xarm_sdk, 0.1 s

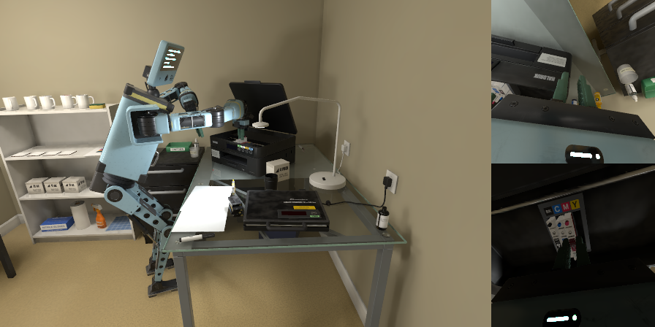R 624 -24 189, -1 0 -100, 38 -93 -1, 12. L 393 128 204, 28 12 -95, -38 93 1, 19. Base. Camera 19 -1606 621, 35 87 -34, 92 -38 -3
right.set_servo_cartesian([623.5, -23.8, 189.1, -179.7, 0.4, 22.2])
right.set_gripper_position(89)
left.set_servo_cartesian([393.3, 128.3, 203.9, 179.4, 18.0, -158.2])
left.set_gripper_position(145)
base.move(0.0, 0.0, 0.0)

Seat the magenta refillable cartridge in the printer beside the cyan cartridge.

right.set_servo_cartesian([623.3, -23.5, 189.3, -179.6, 0.3, 22.3])
right.set_gripper_position(0)
left.set_servo_cartesian([393.2, 128.3, 203.9, 179.4, 18.0, -158.2])
base.move(0.1, 0.0, 0.0)
